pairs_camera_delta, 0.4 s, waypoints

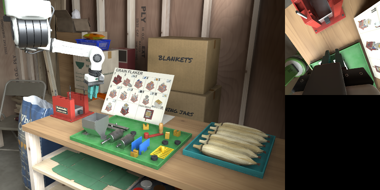R -272 4 1384, -17 90 39, 75 -14 65, 19. Base. Camera 544, 2 -96 -27

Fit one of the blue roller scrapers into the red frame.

position x=+91 y=+51 z=-101 rotation rx=-5.2 ry=+25.8 rz=+6.3 | base forward=+0 left=+0 turn_left=+0.0
